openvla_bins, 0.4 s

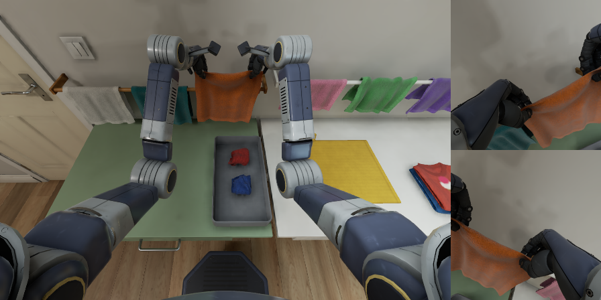R 93 -267 646, -21 32 93, -1 -95 32, 2, tips 16 40 123, 21 56 125, 5 56 124, -12 59 120, -28 53 109. L -77 -266 645, 20 32 93, 1 95 -33, 1, tips 15 -40 123, 22 -55 125, 4 -55 124, -12 -58 120, -27 -52 108. Base. Head 0 55. Camera 1559, 0 -57 -82

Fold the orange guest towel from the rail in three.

128 145 112 116 128 129 0 128 128 128 128 128 128 128 128 128 128 128 128 128 128 128 129 146 113 118 129 129 0 128 128 128 128 128 128 128 128 128 128 128 128 128 128 128 128 128 128 128 128
